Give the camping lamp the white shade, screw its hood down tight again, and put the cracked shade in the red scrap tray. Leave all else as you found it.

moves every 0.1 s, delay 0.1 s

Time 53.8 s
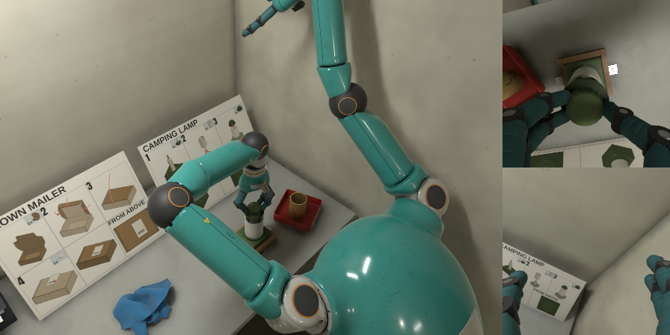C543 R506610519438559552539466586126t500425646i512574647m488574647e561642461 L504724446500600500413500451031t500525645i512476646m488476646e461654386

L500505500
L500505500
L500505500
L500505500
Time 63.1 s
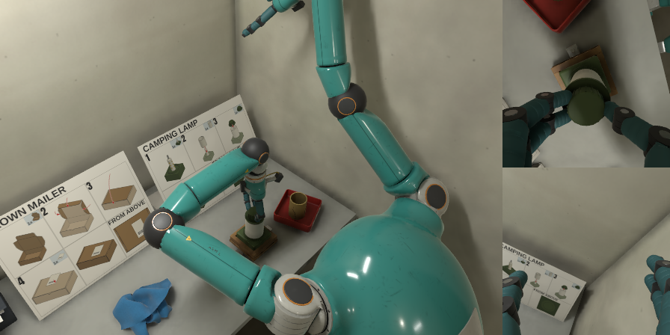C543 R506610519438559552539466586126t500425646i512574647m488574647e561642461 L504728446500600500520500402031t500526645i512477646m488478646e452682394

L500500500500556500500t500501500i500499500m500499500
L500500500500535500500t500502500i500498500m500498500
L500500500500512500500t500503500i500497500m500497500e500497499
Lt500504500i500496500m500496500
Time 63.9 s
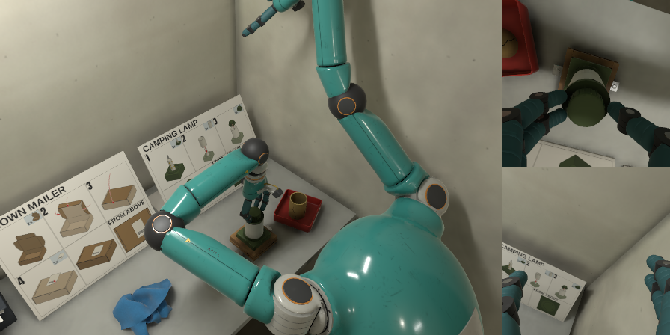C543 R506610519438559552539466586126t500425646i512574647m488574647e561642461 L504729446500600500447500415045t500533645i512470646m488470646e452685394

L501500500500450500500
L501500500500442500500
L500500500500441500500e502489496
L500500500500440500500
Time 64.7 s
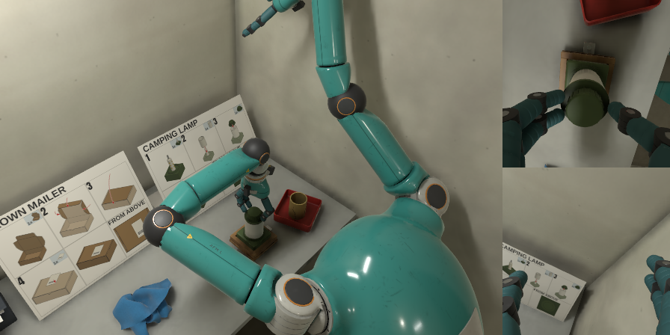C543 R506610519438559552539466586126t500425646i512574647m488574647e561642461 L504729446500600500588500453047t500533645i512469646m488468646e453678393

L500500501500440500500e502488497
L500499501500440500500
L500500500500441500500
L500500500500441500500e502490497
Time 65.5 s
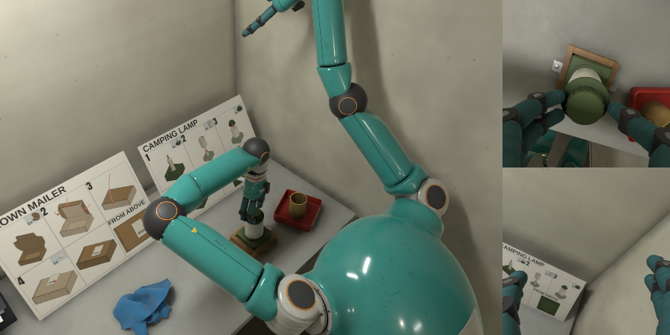C543 R506610519438559552539466586126t500425646i512574647m488574647e561642461 L504729447500600500537500593047t500533645i512469646m488468646e455670391

L499499500500441500500
L500500500500441500500
L500500500500441500500e504488497
L500500500500440500500
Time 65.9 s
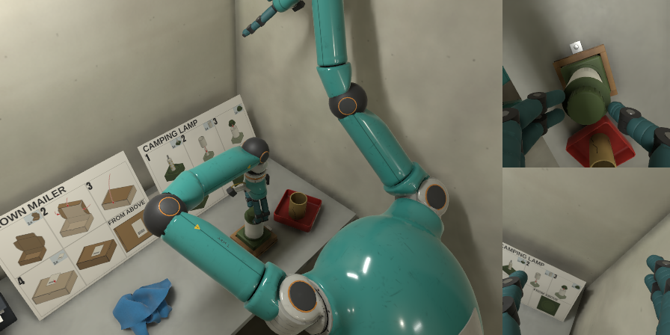C543 R506610519438559552539466586126t500425646i512574647m488574647e561642461 L504729447500600500450500587047t500533645i512469646m488468646e456666390

L500500500500440500500t500495500i500505500m500505500
L500500499500440500500i500503500m500504500e505488497
L499500499500448500500i500503500
L500500500500470500500t500497500i500504500m500503500
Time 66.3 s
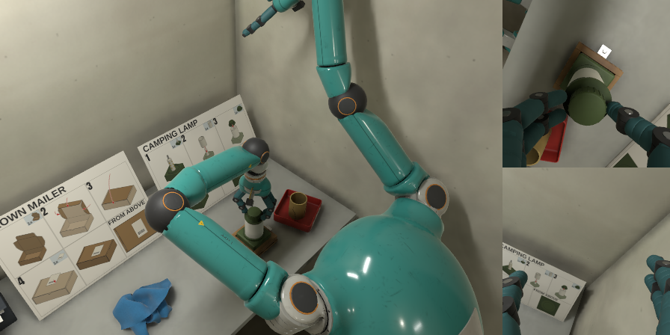C543 R506610519438559552539466586126t500425646i512574647m488574647e561642461 L504729446500600500400500505040t500529645i512472646m488472646e458659388

Lt500501500i500505500m500504500
Lm500504500
L500500500i500504500m500504500
L500500500500508500500i500501500m500501500
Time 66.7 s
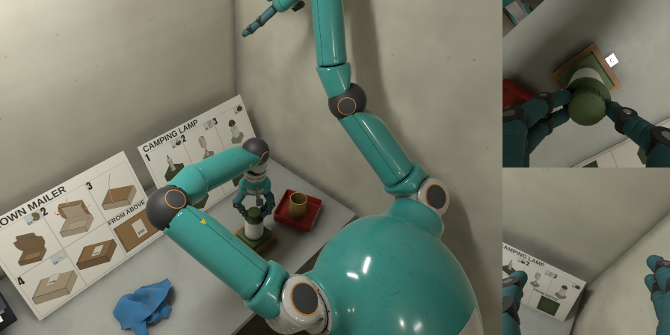C543 R506610519438559552539466586126t500425646i512574647m488574647e561642461 L504729446500600500401500488036t500529645i512476646m488476646e459659388

L500500500500530500500t500493499i500504499m500503499
L500500500500550500500t500487497i500508498m500507498e496508501
L500500501500558500500t500484495i500511496m500510497
L500500501500559500500t500486496i500511497
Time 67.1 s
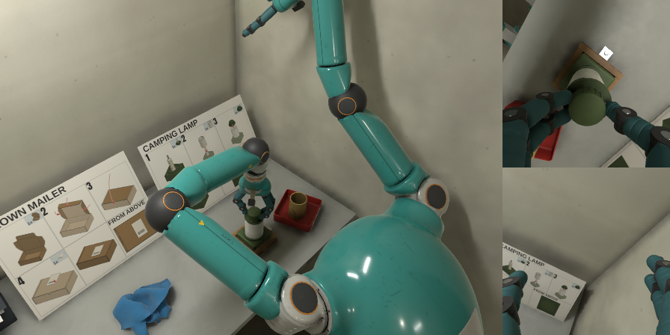C543 R506610519438559552539466586126t500425646i512574647m488574647e561642461 L504729446500600500408500540032t500527645i512477646m488477646e457662389

L500500500500559500500t500486496i500512496m500511497
L501500500500560500500e496510502
L501500500500560500500
L501500500500560500500i500512497
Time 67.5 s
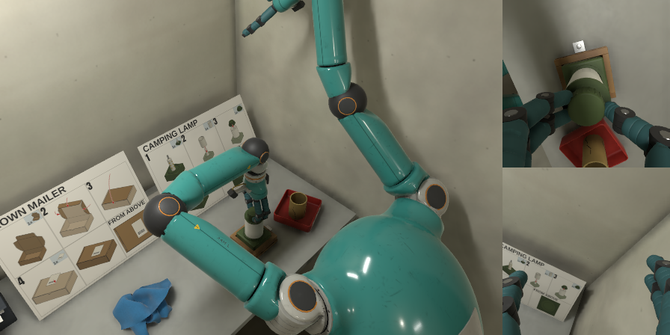C543 R506610519438559552539466586126t500425646i512574647m488574647e561642461 L504729447500600500463500593031t500526645i512478646m488478646e456666390

L501500500500560500500e497509502
L500500500500559500500
L501500500500560500500
L501500500500560500500
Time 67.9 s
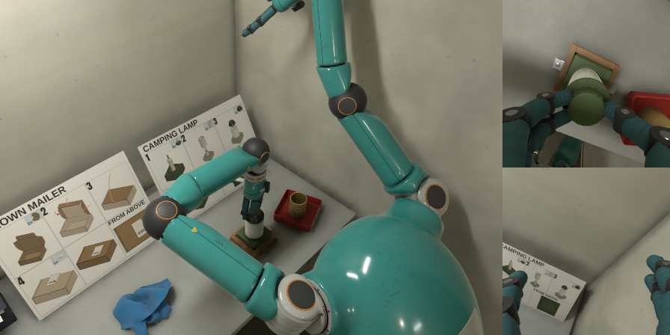C543 R506610519438559552539466586126t500425646i512574647m488574647e561642461 L504729447500600500549500587031t500527645i512478646m488478646e454671391

L501500500500561500500e498508502
L501500499500560500500
L501500499500559500500
L500501500500560500500
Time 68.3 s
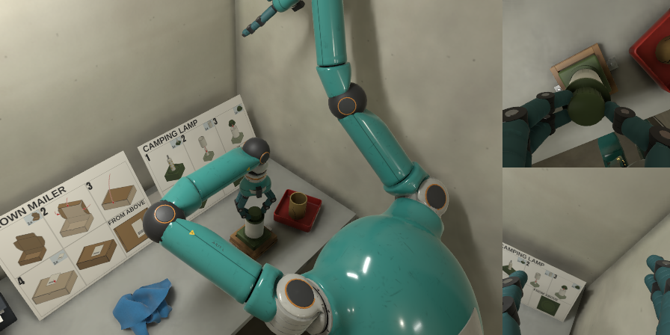C543 R506610519438559552539466586126t500425646i512574647m488574647e561642461 L505729446500600500600500505031t500526645i512478646m488478646e453677393

L500501500500560500500e498508501
L500500500500559500500
L500500500500559500500
L500500500500560500500
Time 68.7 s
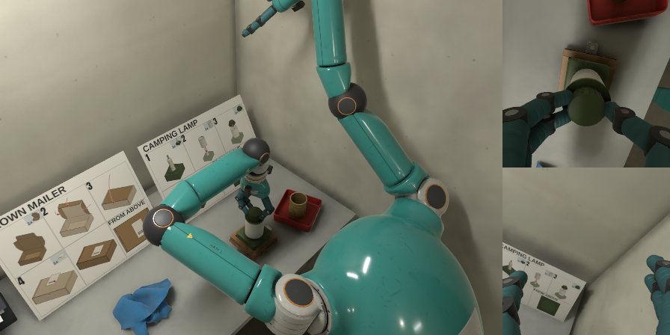C543 R506610519438559552539466586126t500425646i512574647m488574647e561642461 L504729446500600500566500425031t500526645i512478646m488478646e452681393

L500500500500560500500e499508502
L500500500500559500500t500491498i500508498m500507499
L500500500500560500500t500498500i500502500m500502500
L500500500500553500500t500501500i500499500m500499500
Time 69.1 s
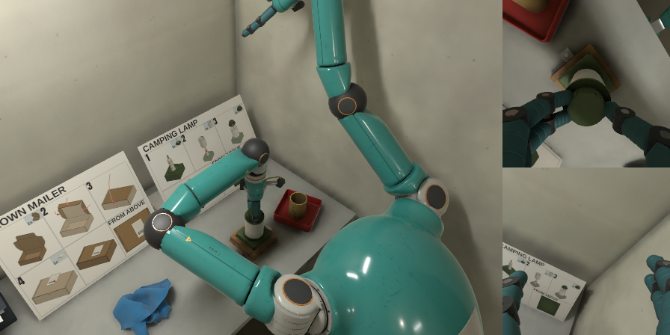C543 R506610519438559552539466586126t500425646i512574647m488574647e561642461 L504729446500600501482501402032t500527645i512478646m488478646e452685394

L500501500500530500500t500502500i500498500m500498500e500503501
Lt500503500i500497500m500496500
Lt500505500i500493500m500494500
Lt500504500m500494500
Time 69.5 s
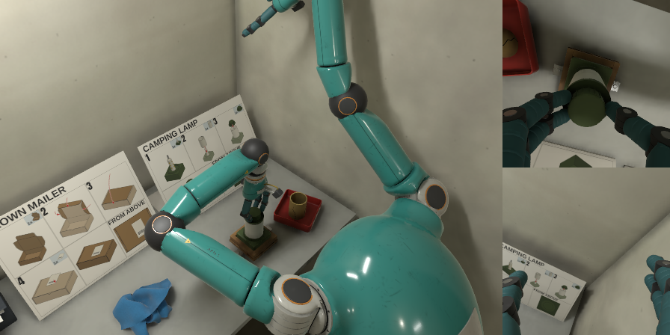C543 R506610519438559552539466586126t500425646i512574647m488574647e561642461 L504729446500600500447500415038t500530645i512475647m488474646e452686395

Lt500502500i500495500
L500500500500489500500
L500500500500465500500
L500500500500447500500m500499500e501490498
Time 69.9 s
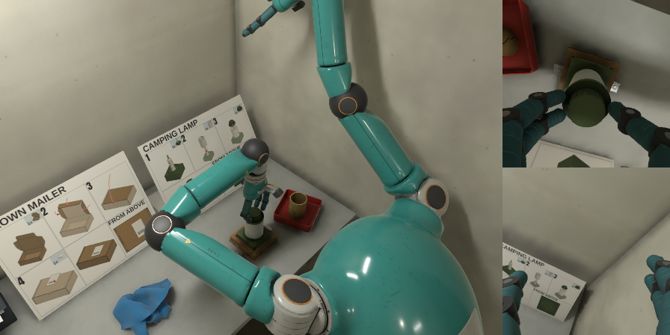C543 R506610519438559552539466586126t500425646i512574647m488574647e561642461 L504729446500600500459500409046t500533645i512469647m488469646e452685394

L500500500500442500500
L500499500500441500500
L501500500500440500500
L500500500500440500500e501489497
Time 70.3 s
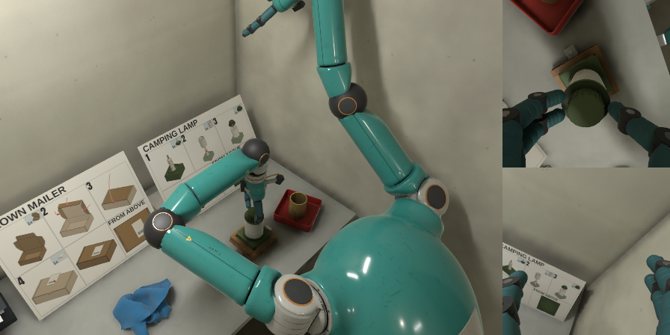C543 R506610519438559552539466586126t500425646i512574647m488574647e561642461 L504729446500600500534500406046t500533645i512469647m488469646e452682394

L500500500500440499500
L500500501500441499500
L500500501500441500500e502490498
L500500500500440500500
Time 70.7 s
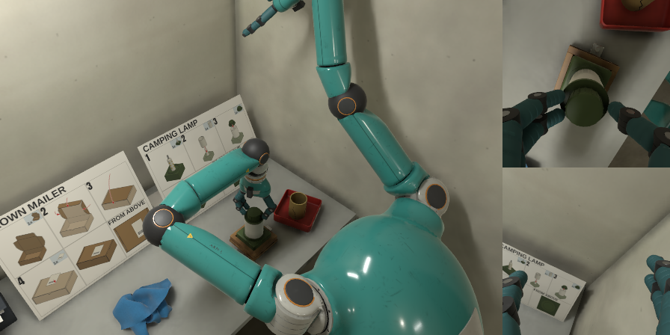C543 R506610519438559552539466586126t500425646i512574647m488574647e561642461 L504729447500600500598500479047t500533645i512469647m488469646e453677392

L500500500500441500500
L500499500500441500500e503488498
L500500500500440500500
L500500500500440500500
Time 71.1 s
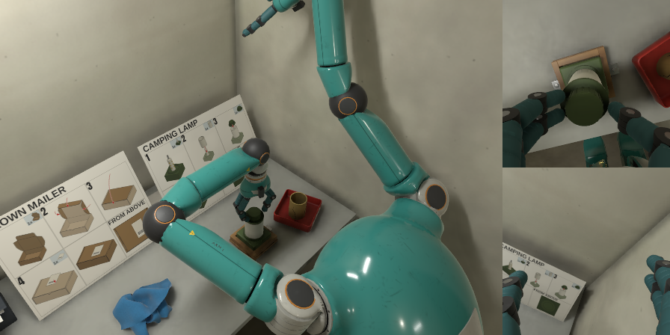C543 R506610519438559552539466586126t500425646i512574647m488574647e561642461 L504729447500600500578500563047t500533645i512469647m488469646e454672391

L500500501500441500500e503490498
L499500501500440500500
L499500500500440500500
L500499500500440500500e504487497
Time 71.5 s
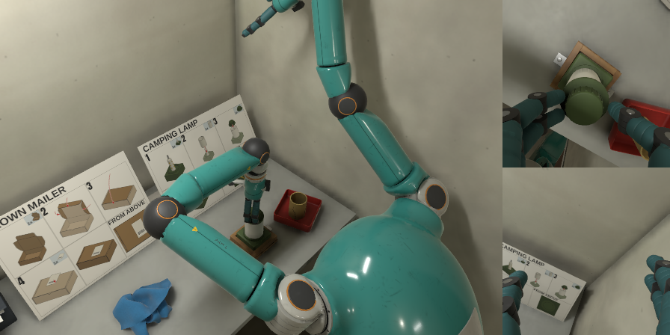C543 R506610519438559552539466586126t500425646i512574647m488574647e561642460 L504729447500600500500500600047t500533645i512469647m488469646e455668390

L500500500500440500500
L500500500500441500500
L500500499500441500500e504488496
L499500499500440500500t500493500i500505500m500507500
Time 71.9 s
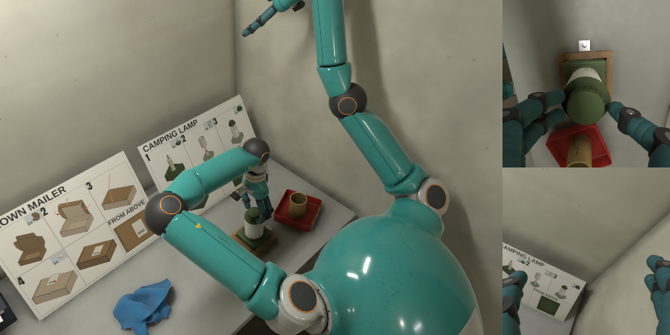C543 R506610519438559552539466586126t500425646i512574647m488574647e561642461 L504729447500600500429500570047t500533645i512469647m488469646e456664390

L500500500500440500500t500489500m500510500
L500500500500452500500t500495500i500505500m500506500
L500500500500475500500t500501500i500505500m500505500
Li500502500m500503500
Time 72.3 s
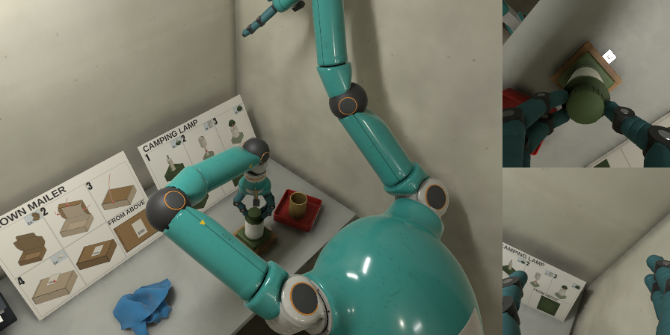C543 R506610519438559552539466586126t500425646i512574647m488574647e561642461 L504729447500600500400500491034t500526646i512473647m488476646e458660388

Lt500492498i500504499m500503499
Lt500485496i500507498m500506498
L500500500500511500500t500490498i500504499m500504499e500498499
L501499500500535499500t500491498i500506498m500506498
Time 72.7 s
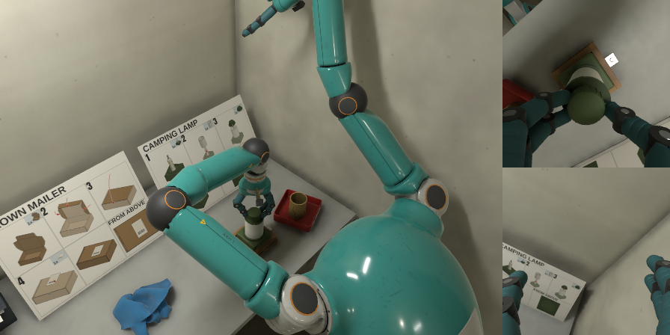C543 R506610519438559552539466586126t500425646i512574647m488574647e561642461 L504729447500600500401500489032t500526645i512475647m488477646e458660389

L501499500500553500500t500491498i500507498m500508498
L500500500500558500500t500489496i500509497m500509497
L500500500500560500500t500490497i500508498m500508498
L500500500500560500500t500488496i500509497m500509497e496510502
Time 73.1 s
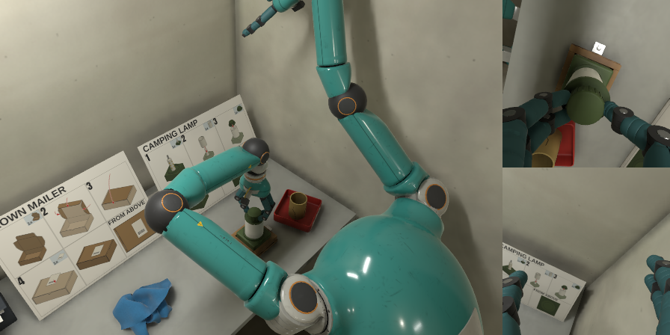C543 R506610519438559552539466586126t500425646i512574647m488574647e561642461 L504729447500600500415500553031t500525645i512475646m488477646e457663389

L500499500500560500500t500487496i500510497m500510497
L501499500500560500500t500488497i500509498m500509498
L501500500500560500500t500487496i500510497m500510497e497509502
L501500500500560500500t500485496i500511497m500511497
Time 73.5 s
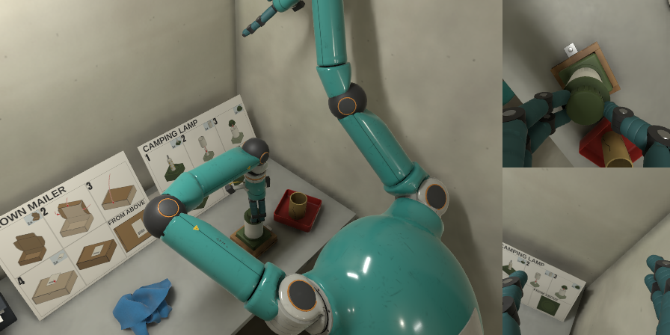C543 R506610519438559552539466586126t500425646i512574647m488574647e561642461 L504729447500600500500500600031t500525645i512476646m488478646e455669391

L501499500500560500500t500485495
L500499500500559500500
L500499500500560500500t500487496i500510497m500510497e497509501
L500499500500560500500t500486495i500512496m500511496
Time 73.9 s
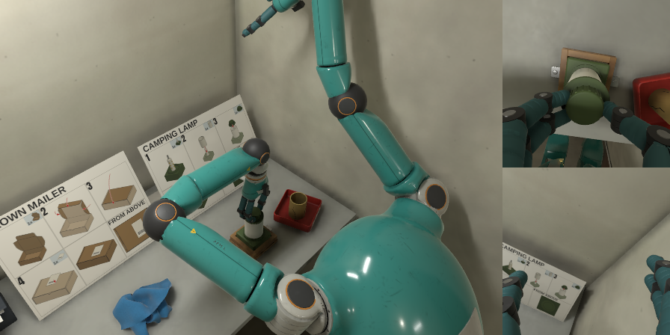C543 R506610519438559552539466586126t500425646i512574647m488574647e561642461 L504729447500600500578500563031t500524645i512475646m488478646e454674392

L501500500500560500500
L500500500500560500500i500511497e497508500
L500500500500559500500m500511497
L500499500500560500500
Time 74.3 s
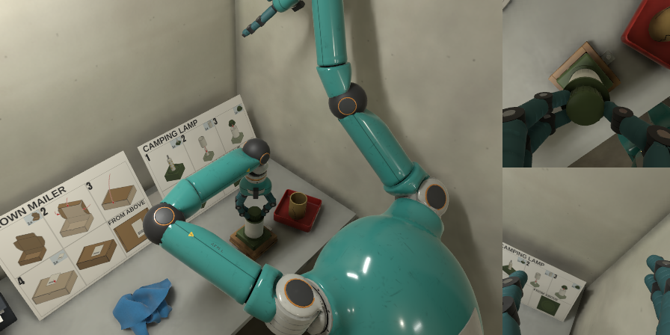C543 R506610519438559552539466586126t500425646i512574647m488574647e561642461 L504729446500600500599500489030t500525645i512476646m488478646e453677393

L500499500500560500500
L500500500500560500500e499508502
L500500500500560500500
L500500500500560500500
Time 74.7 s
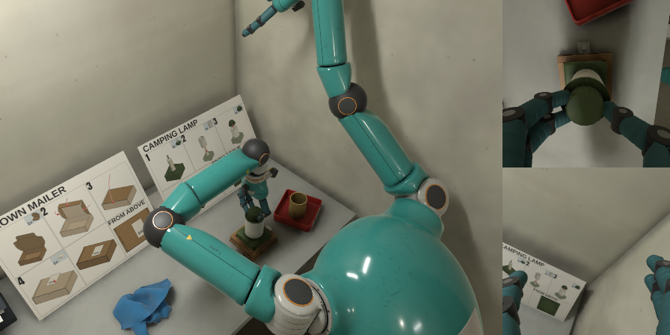C543 R506610519438559552539466586126t500425646i512574647m488574647e561642461 L504729446500600500544501410030t500524645i512475646m488478646e452682394

L500500499500560500500t500492498i500506499m500506499e499507501
L500500500500560500500t500499500i500501500m500501500
L500500500500549500500t500502500i500499500m500499500
L500500500500525500500t500503500i500498500m500498500
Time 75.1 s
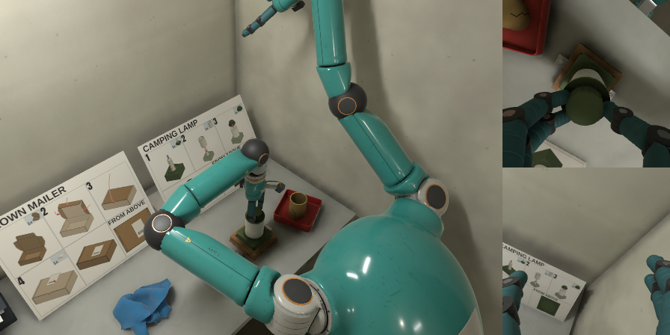C543 R506610519438559552539466586126t500425646i512574647m488574647e561642461 L504729446500600501467501406032t500525645i512475647m488477646e452685394

L501500500t500503500i500496500m500496500
Lt500505500i500494500m500493500
Lt500505500i500496500m500493500
Lm500495500
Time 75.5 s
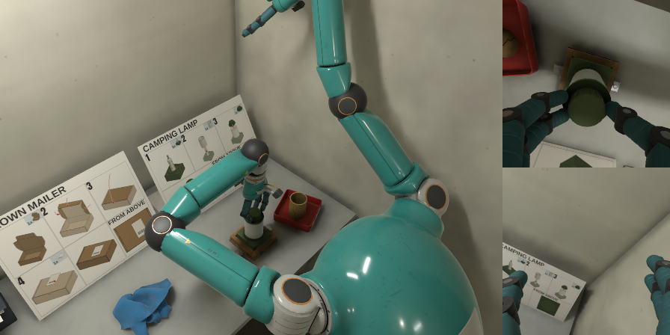C543 R506610519438559552539466586126t500425646i512574647m488574647e561642461 L504729446500600501447501415040t500530646i512471647m488473647e452686395

L500500500500498500500i500498500
L500500500500480500500t500503500i500497500m500497500
L500500500499456500500t500502500
L500500500499443500500e501489498
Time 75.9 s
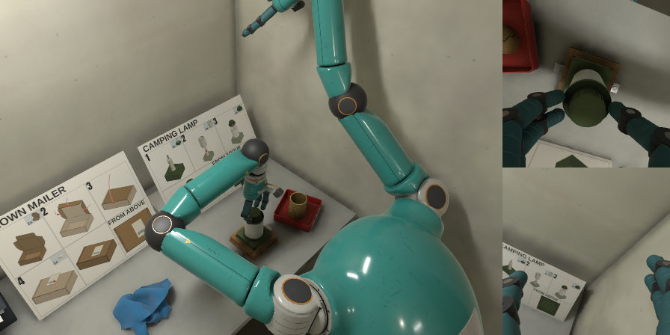C543 R506610519438559552539466586126t500425646i512574647m488574647e561642461 L504729446500600500467500406049t500534646i512468647m488468647e452685395

L500500500500441500500
L500500500500441500500
L500500500500440500500
L500500500500440500500e501490497
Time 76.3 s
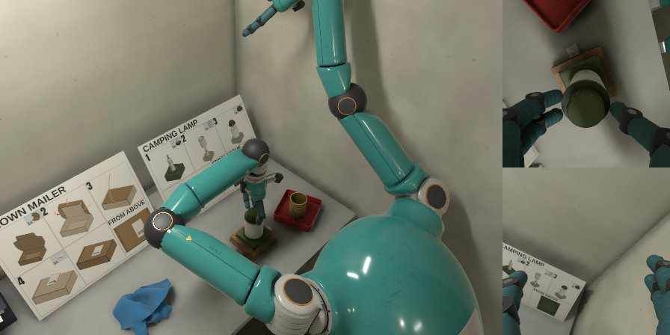C543 R506610519438559552539466586126t500425646i512574647m488574647e561642461 L504729446500600500542500409051t500535646i512467647m488467647e452682394

L500500500500440500500
L500499500500441500500e502488497
L500499501500441500500
L500500501500440500500
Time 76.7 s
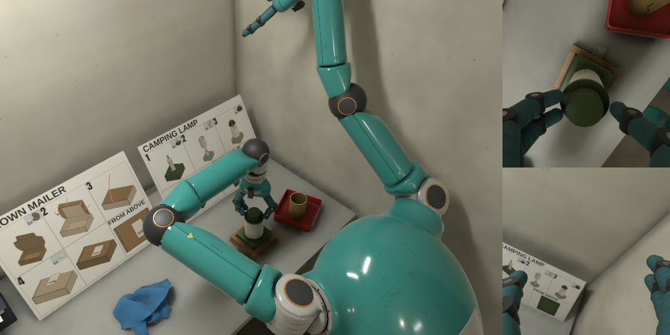C543 R506610519438559552539466586126t500425646i512574647m488574647e561642461 L504729446500600500597500476051t500535646i512467647m488466647e453678393

L500500501500440500500e502490498
L500500500500440500500
L500500500500440500500
L500501500500441500500e503488497
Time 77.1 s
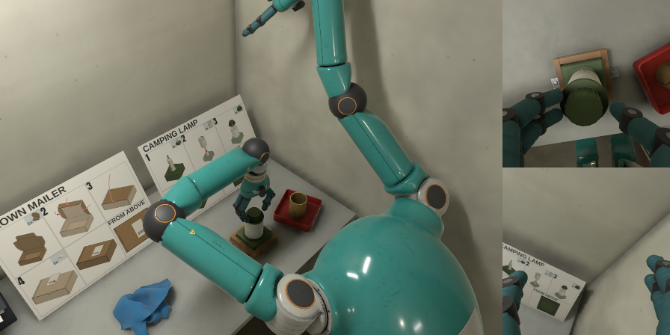C543 R506610519438559552539466586126t500425646i512574647m488574647e561642461 L504729447500600500579500561051t500535646i512467647m488466647e454673392

L499500500500440500500
L499499500500440500500
L500499500500441500500
L500500500500441500500e504487497
